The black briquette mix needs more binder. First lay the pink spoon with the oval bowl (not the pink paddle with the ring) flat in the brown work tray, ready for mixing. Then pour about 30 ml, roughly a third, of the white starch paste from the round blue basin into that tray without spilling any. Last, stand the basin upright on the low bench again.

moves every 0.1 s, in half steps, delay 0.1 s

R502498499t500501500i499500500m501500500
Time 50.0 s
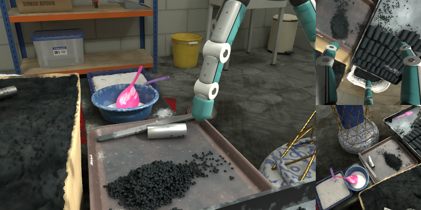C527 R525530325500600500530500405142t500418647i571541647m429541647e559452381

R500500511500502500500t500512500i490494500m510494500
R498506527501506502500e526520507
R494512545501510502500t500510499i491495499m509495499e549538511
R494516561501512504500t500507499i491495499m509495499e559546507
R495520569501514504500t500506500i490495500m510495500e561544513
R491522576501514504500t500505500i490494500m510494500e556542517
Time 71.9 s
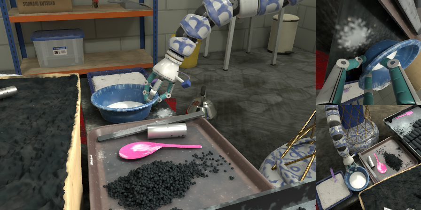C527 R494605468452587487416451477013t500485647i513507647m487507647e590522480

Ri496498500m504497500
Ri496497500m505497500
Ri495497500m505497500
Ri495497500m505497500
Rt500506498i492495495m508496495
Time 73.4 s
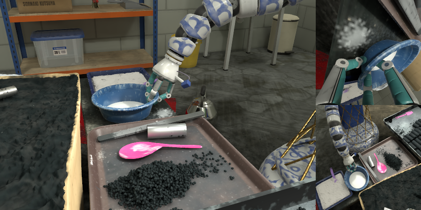C527 R494604468453587487416451477000t500487645i505501646m496500646e590522480

R508424486
R509410473
R515412456m535483466
R523430427e533484442
R529450398499500503500
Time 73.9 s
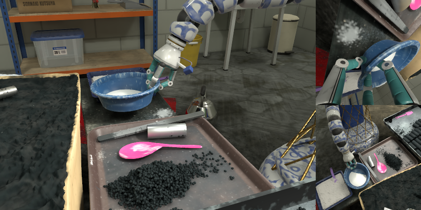C527 R495591464453587487416451476000t500487645i505501646m495500646e594519477

R535472377
R538482367
R543492363
R544494360
R544494360
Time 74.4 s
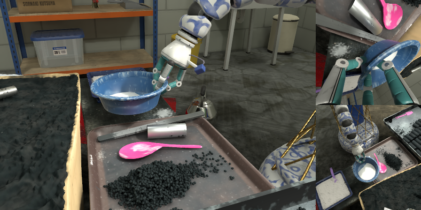C527 R501584442452587487416451477000t500487645i505501646m495500646e600517460

R543494358
R544494360498500501500
R544494360496500500500t500525484m535484466
R543490365490500497500i466481465
R539488369484498498500
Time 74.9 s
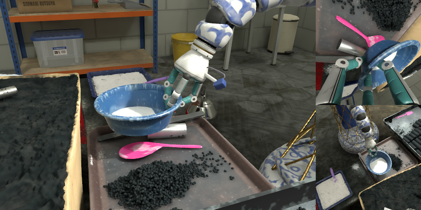C527 R509584415452587487416451477000t500487645i505501646m496500646e607513441

R537486376477498496500
R533488382470498495500
R533486386465500492500
R532488391461500489500
R534488394460500490500
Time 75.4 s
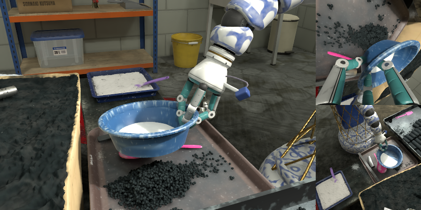C527 R517582391456586474414451484000t500487645i505501646m496500646e610509430

R531488398460500490500
R528488407460500492500
R520488421462500491500
R517490440467500492500
R514494454469498493500m536484466
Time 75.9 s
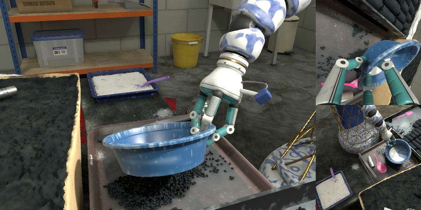C527 R523580371462580453411455496000t500487645i505501646m495500646e610508427

R512498465472498494500
R510500470473500496500
R508500477477500496500
R504498483481500497500
hold
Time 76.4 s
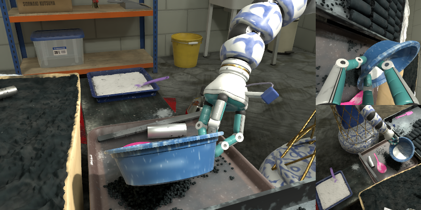C527 R525580362465571439409460504000t500487645i505501646m496500646e609511429

hold
hold
R502498499m536485466
Ri466480464
hold
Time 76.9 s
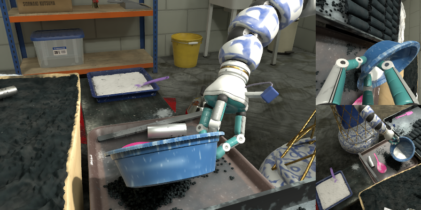C527 R525579361467569435408461506000t500487645i505502646m496500646e608512430

hold
hold
hold
hold
hold
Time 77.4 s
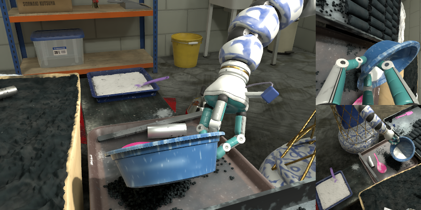C527 R525579361467569435408461506000t500487645i505501646m496500646e608512430

hold
hold
hold
hold
hold
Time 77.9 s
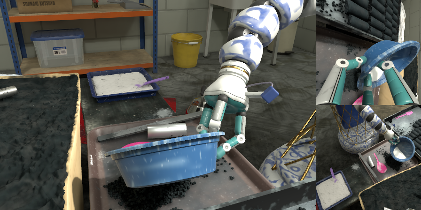C527 R525579361467569435408461506000t500487645i505501646m496500646e608512430

hold
Rt500524485
hold
hold
hold
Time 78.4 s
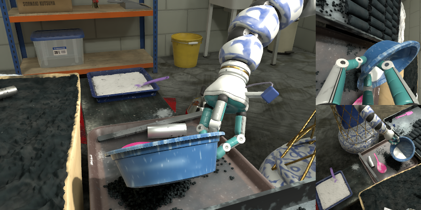C527 R525579361467569435408461506000t500487645i505501646m496500646e608512430

hold
hold
hold
Ri466479464m537486466
hold
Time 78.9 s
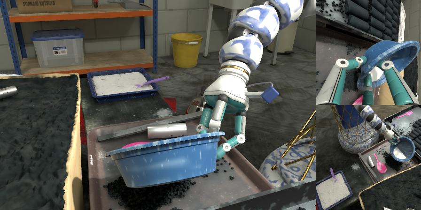C527 R525579361467569435408461506000t500487645i505501646m496500646e608512430

hold
hold
Ri465479463
hold
hold
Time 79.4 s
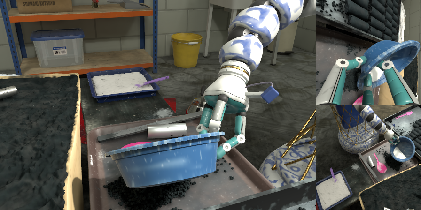C527 R525579361467569435408461506000t500487645i505501646m496500646e608512430

hold
hold
hold
hold
hold
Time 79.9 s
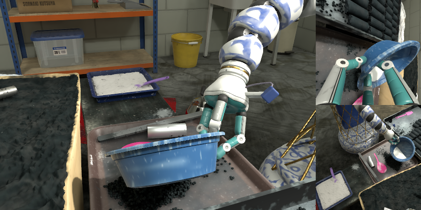C527 R525579361467569435408461506000t500487645i505501646m496500646e608512430

hold
hold
R501498502494500500500
R500498504489500500500
R498496507484500498500
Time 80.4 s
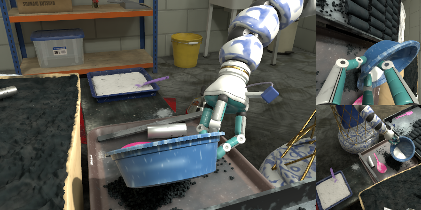C527 R525579361467568435408461506000t500487645i505501646m496500646e608512431

R499496509481500497500
R499496509481500495500
R499496509479500495500
R499496509479500495500
R497496510479500495500
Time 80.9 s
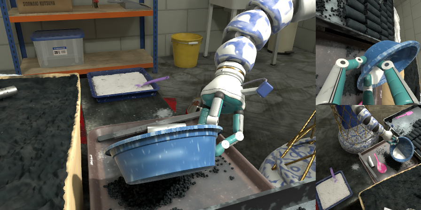C527 R525579362469561428407465511000t500487645i505501646m496500646e607515436

R497498510481500497500
R497498510484500498500
Ri465479462
R499496503
hold
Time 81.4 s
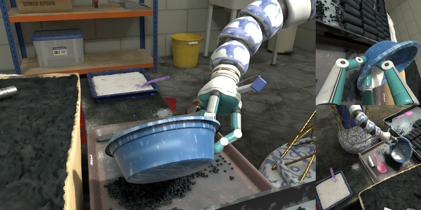C527 R525578364470553421406469515000t500487645i505501646m496500646e605518440

Rm537487465
hold
hold
Rm537487466
hold
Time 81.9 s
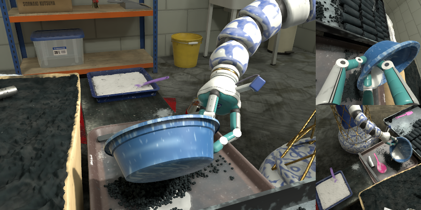C527 R524578364470552420406470515000t500487645i505501646m496500646e605518440

hold
hold
hold
hold
hold
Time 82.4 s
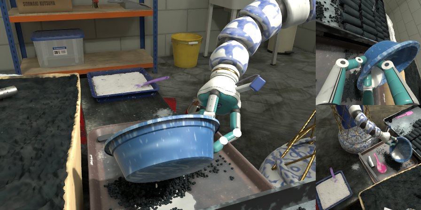C527 R524578364470552420406470515000t500487645i505501646m496500646e605518440

Rt500523486
Ri465478462
hold
hold
hold
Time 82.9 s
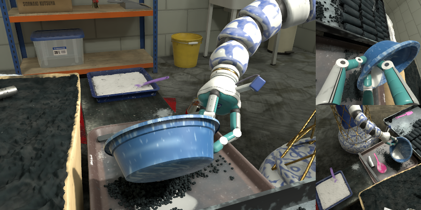C527 R524578364470552420406470515000t500487645i505501646m496500646e605518440

hold
hold
hold
hold
hold
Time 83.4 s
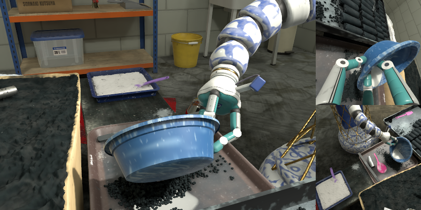C527 R524578364470552420406470515000t500487645i505501646m496500646e605518440

hold
hold
Ri465478461
Rm538488466
hold
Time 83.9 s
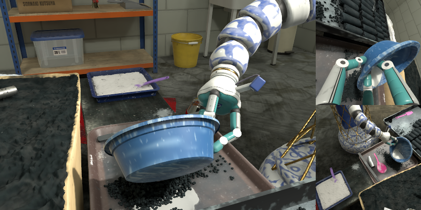C527 R524578364470552420406470515000t500487645i505501646m496500646e605518440

hold
hold
hold
hold
hold
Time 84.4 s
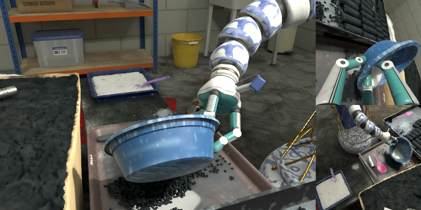C527 R524578364470552420406470515000t500487645i505501646m496500646e605518440

hold
hold
hold
hold
hold
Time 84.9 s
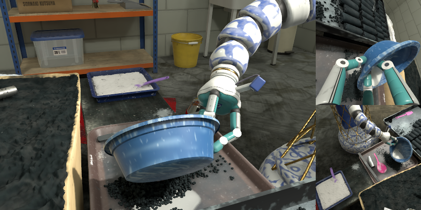C527 R524578364470552420406470515000t500487645i505501646m496500646e605518440

hold
R502498499
R503498497504500500500
R504500494510500503500
R505500490517500506500
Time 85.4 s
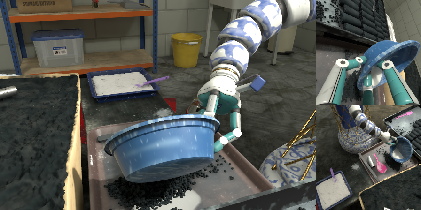C527 R524578364470553420406470515000t500487645i505501646m496500646e605518440

R504502488524500508500i465478460
R505502485530500510500
R505502485530500510500
R506502487525500509500
R505498490520500507500
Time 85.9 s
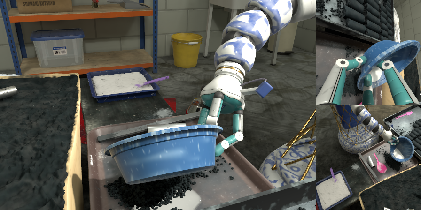C527 R525579362468563429407464510000t500487645i505501646m496500646e607515435

R502498495
hold
hold
hold
hold
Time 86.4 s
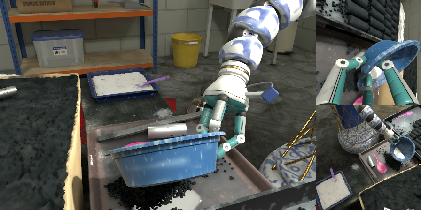C527 R525579361466568435408461506000t500487645i505501646m496500646e608513431

hold
hold
R502500499
hold
hold
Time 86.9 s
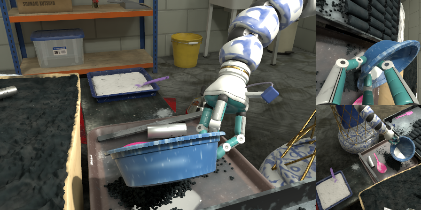C527 R525579361466568435408461506000t500487645i505501646m496500646e608513431

hold
hold
hold
hold
Rt500523487
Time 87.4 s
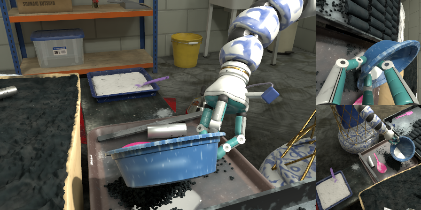C527 R525579361466568435408461506000t500487645i505501646m496500646e608513431

hold
hold
hold
hold
Rm538489466
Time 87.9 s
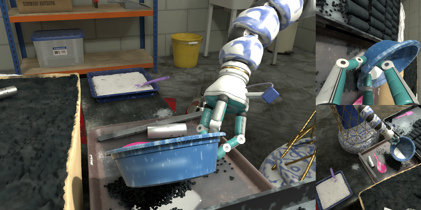C527 R525579361466568435408461506000t500487645i505501646m496500646e608513431

Ri465478459
hold
hold
hold
hold
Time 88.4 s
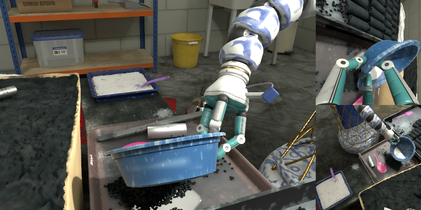C527 R525579361466568435408461506000t500487645i505501646m496500646e608513431

hold
hold
hold
hold
hold
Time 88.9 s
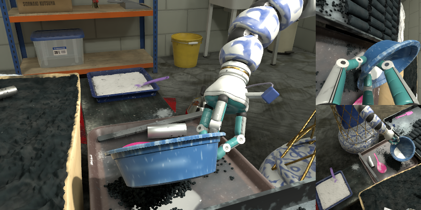C527 R525579361466568435408461506000t500487645i505501646m496500646e608513431

hold
R501500497505500502500
R503502497512500504500
R503504497519500505500
R501504502527500509500i464478459
